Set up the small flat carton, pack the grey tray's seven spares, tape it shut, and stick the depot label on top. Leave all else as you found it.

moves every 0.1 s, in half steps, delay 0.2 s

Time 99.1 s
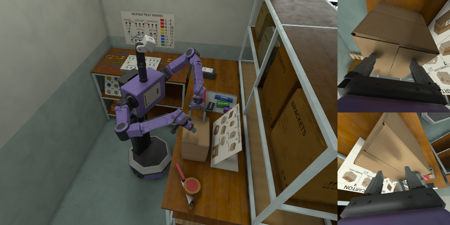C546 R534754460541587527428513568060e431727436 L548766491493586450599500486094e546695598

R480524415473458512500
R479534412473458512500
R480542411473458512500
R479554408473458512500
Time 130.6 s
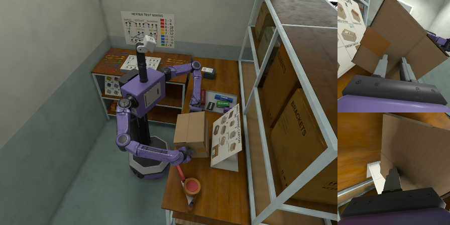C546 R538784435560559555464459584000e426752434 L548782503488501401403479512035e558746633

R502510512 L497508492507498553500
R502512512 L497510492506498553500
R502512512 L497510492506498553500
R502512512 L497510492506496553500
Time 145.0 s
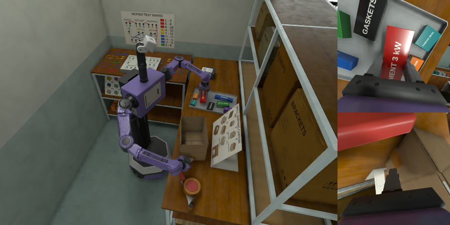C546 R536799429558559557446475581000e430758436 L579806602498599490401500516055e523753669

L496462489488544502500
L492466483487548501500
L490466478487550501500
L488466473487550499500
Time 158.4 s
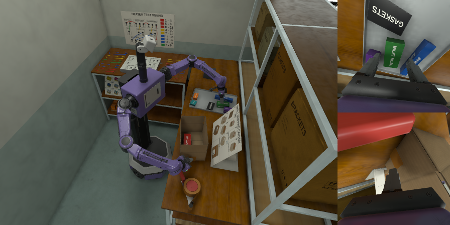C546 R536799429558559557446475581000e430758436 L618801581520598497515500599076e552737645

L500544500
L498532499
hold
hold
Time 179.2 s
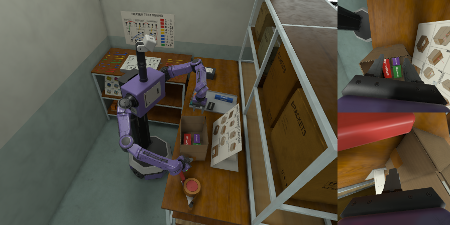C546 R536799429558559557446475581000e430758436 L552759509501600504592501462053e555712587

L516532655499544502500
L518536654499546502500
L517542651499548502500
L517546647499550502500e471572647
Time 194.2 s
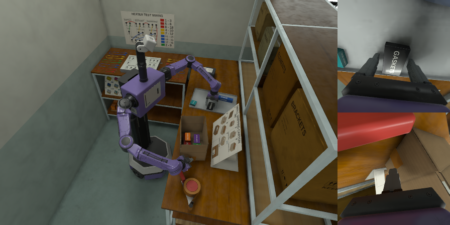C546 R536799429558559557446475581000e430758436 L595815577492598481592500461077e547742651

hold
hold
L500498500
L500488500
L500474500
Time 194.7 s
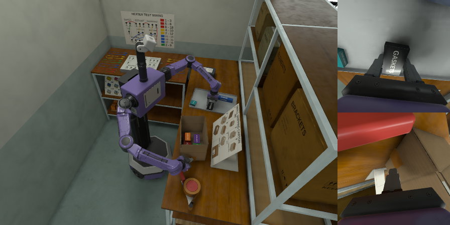C546 R536799429558559557446475581000e430758436 L595815577492598481592500461054e547742651

L500446500
L499422497
L494402489498498499500
L485394474496494500500
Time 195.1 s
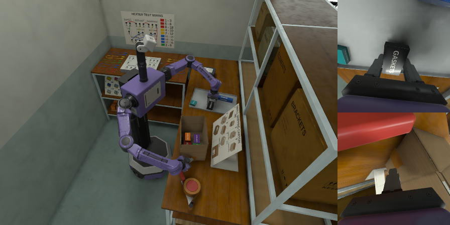C546 R536799429558559557446475581000e430758436 L595811577492598481592500461054e547741651

L472392449495490502500
L461396424494490504500e517484481
L450404404494490504500
L442412392495492502500
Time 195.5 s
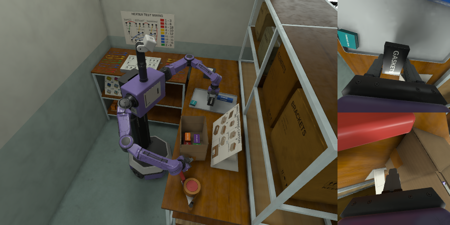C546 R536799429558559557446475581000e430758436 L593795573493597478593499464054e546739652

L438418386495492502500
L435424384495492502500
L435428383495492502500
L434432380496492500500
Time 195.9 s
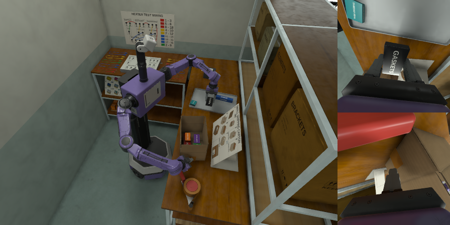C546 R536799429558559557446475581000e430758436 L584781557493597476595499468054e551735646

L433434379497492501500e532454416
L433438377497492501500
L431442377
L431444377497494501500
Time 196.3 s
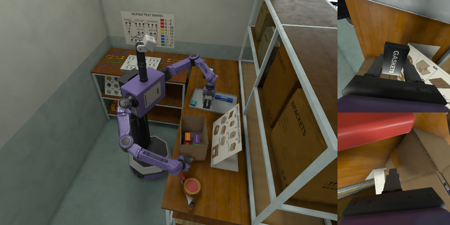C546 R536799429558559557446475581000e430758436 L574770538493596474596499473054e556728635

L431446377497494501500
L432448375498492499500e502450385
L430452374500492500500e493454379
L431456372500492500500e486458376
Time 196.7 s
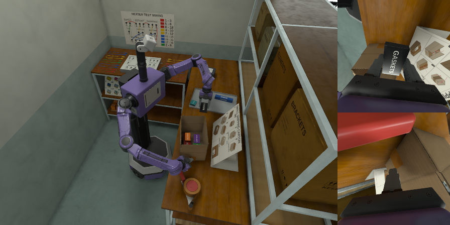C546 R536799429558559557446475581000e430758436 L564762519493596473597500476054e559720619

L429460371500492500500e476460374
L430464369500492500500e466464372
L430468369500492500500e457470368
L430474369500492500500e447476366
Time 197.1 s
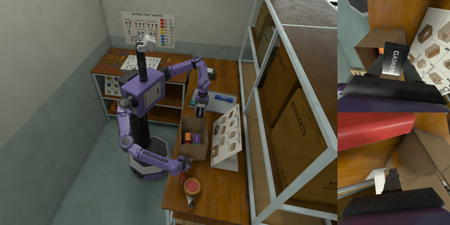C546 R536799429558559557446475581000e430758436 L553755499494596474598500480054e558713600

L431482368503492499500e434484365
L431492368503490499500e426496363
L432510370503490497500e416508361
L436528376505488498500e411524370
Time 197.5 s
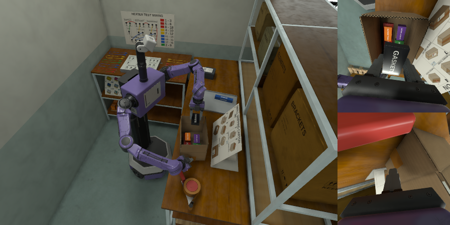C546 R536799429558559557446475581000e430758436 L542751479495597475599501484054e550708579

L447550401505488498500e424534393
L463568429505488498500
L482588462
L496602483
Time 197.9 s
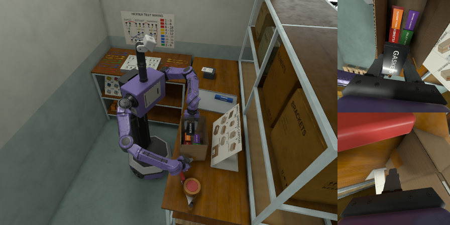C546 R536799429558559557446475581000e430758436 L533756461497598479600501491054e537711557

L504614495
L504618500e524546500
L502620501e522550499
L499620502e519552495
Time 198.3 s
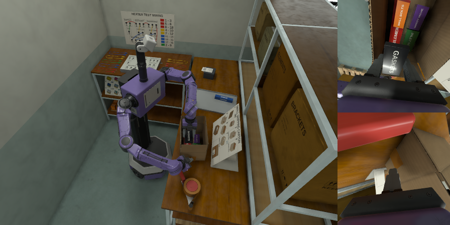C546 R536799429558559557446475581000e430758436 L531771457498598480600500493054e535716552

L499620502e515552496
L501616503e510550491
L501602503e508546492
L500584500
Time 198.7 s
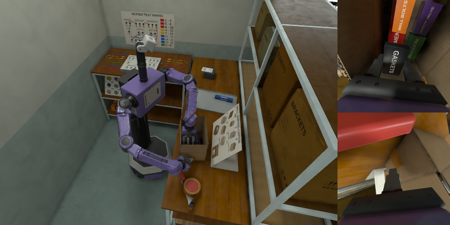C546 R536799429558559557446475581000e430758436 L531790457499598480600500493054e538724551

L500562500
L500544500
hold
L499512502
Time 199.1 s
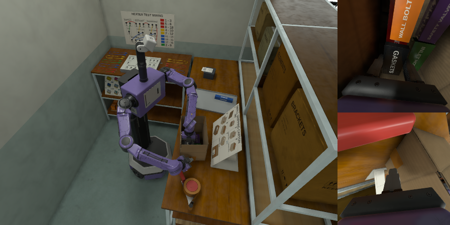C546 R536799429558559557446475581000e430758436 L531803457499598480600500493054e538731550

hold
hold
hold
L500500500500500500510
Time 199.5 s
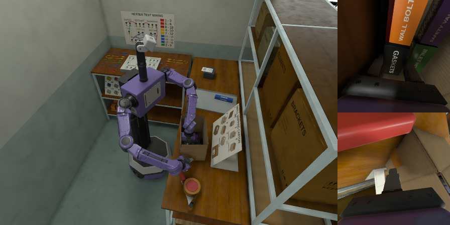C546 R536799429558559557446475581000e430758436 L531805457498598479600500493054e538732550

hold
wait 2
L500488500
L500470500
L500436500
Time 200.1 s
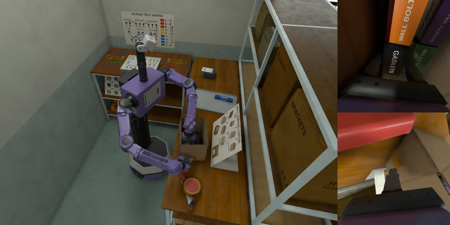C546 R536799429558559557446475581000e430758436 L531805457498598479600500493064e538732550

L500400500e498456510
L499368502e495444511
L499352502e489440510
L499344502e482436507
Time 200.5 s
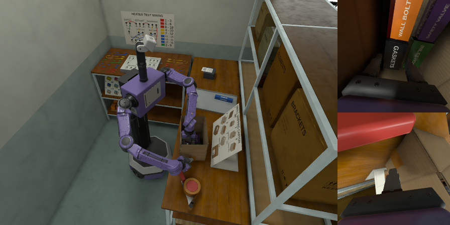C546 R536800429558559557446475581000e430758436 L531798457499598479600500493064e538728551

L500344500e474440504
L504354511e482444512
L517376531e501448529
L532408557502508496500e525452552
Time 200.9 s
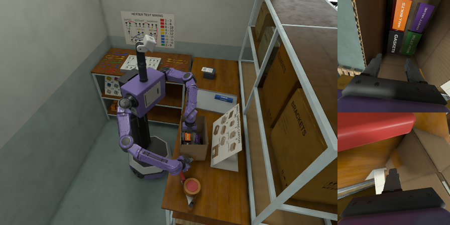C546 R536799429558559557446475581000e430758436 L531775457499598479600500493064e536719552

L550440585502522490500e550460576
L564466604503536484500e565472596
L571486618504544480500e573484608
L577500625505548478500e572496616
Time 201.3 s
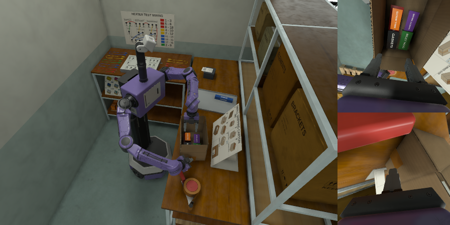C546 R536799429558559557446475581000e430758436 L535758463500598479599498490064e538711559

L581510631507550479500e567504621
L583518634509548480500e562514623
L585524635511548481500e555524624
L587530636510546482500e547532623
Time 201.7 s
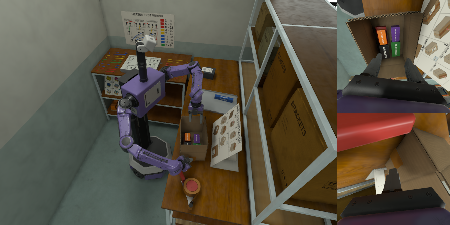C546 R536799429558559557446475581000e430758436 L546756482506598480593488467064e549709576

L588534634512546483500e539540622
L589536632513546486500e530544622
L589538632513546486500e522548616
L589542630514546489500e514552613
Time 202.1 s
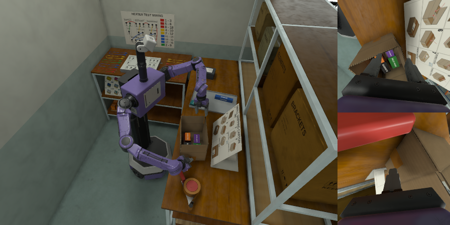C546 R536799429558559557446475581000e430758436 L559760502511598482581481444064e557713596

L590544629513546490500e507554610
L590548629515546491500e498552604
L591548627514546493500e493554597
L589550626516546494500
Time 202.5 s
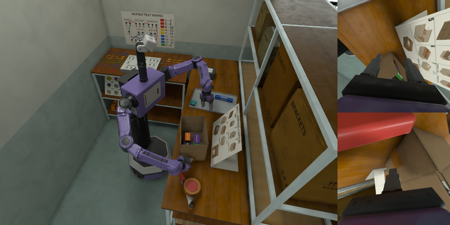C546 R536799429558559557446475581000e430758436 L573765522513598485563480425064e560721614

L590550624515546496500
L590552624514546497500
L591552622513548499500
L591552622513548501500
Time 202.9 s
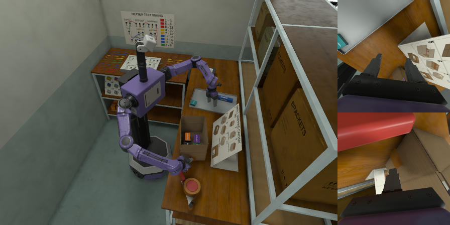C546 R536799429558559557446475581000e430758436 L587773541513598489542484411064e559729628

L591550622513548501500
L591550622512548503500
L591548622512548503500e487528529
L589548621513550506500e492526518
